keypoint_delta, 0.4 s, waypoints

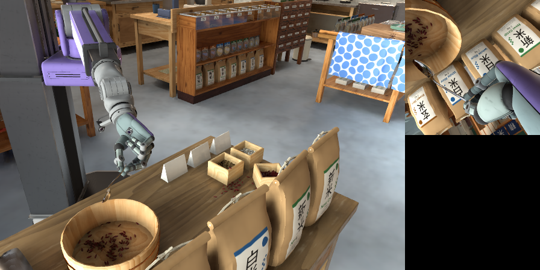R -159 396 576, -14 15 -98, 83 56 -3, 0, tips 15 41 122, 23 53 121, 6 53 122, -8 29 64, -17 31 56. Camera 1300, 1 47 88, 100 -3 0

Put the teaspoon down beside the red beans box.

R481486500553515497554526510t501516493i499493498m499493497r500500499l500500500
